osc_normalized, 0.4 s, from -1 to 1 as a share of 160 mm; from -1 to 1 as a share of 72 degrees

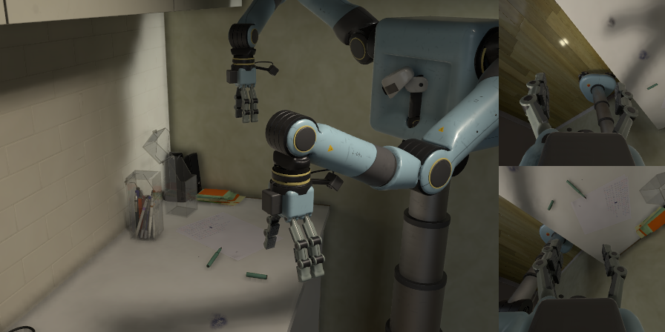R 351 -393 413, 1 3 -100, -9 -100 -3, 69. L 615 241 313, 0 0 -100, 0 -100 0, 104. Camera 1078 919 755, -47 -83 -31, -87 49 0

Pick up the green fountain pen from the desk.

[0.074, -0.102, -0.175, 0.110, -0.020, -0.353, 0.43, -0.005, 0.000, 0.001, 0.000, 0.000, 0.000, -1.00]
